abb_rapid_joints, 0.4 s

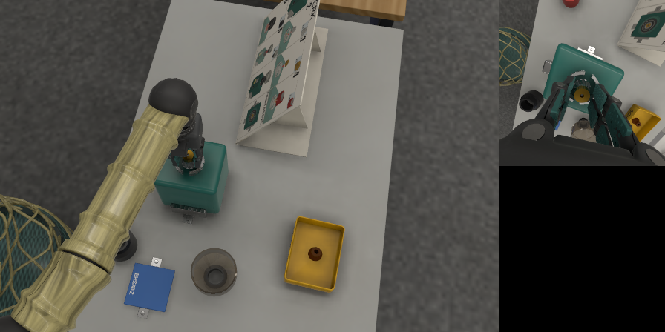R joints 115 17 75 89 114 83 -16, 749 94 211, 0 1 -100, 99 -11 0, 35. Torso joints 467. Camera 868 -387 1275, 1 39 -92, 100 -3 0
MoveAbsJ [115.1,16.7,74.9,88.9,114.2,83.3,-15.9], vmax, fine, tool0;
g_MoveTo 35.2;
Set_torso [466.6];

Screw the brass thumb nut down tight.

MoveAbsJ [111.4,17.3,79.9,88.7,110.3,87.0,-62.5], vmax, fine, tool0;
